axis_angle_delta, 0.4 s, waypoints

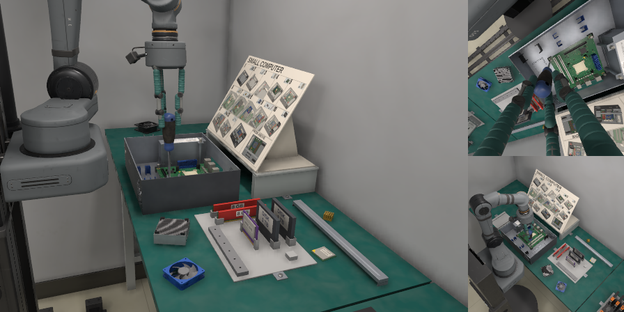R 322 73 214, 0 -10 -99, -19 98 -10, 36. Base. Camera 102 -894 491, 37 86 -35, 93 -37 5

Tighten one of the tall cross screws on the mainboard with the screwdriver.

position: -0.4 -0.3 0.0; rotation: -0.01 -0.03 1.00 53.3; gripper: 0.0
base: 0.0 0.0 0.0
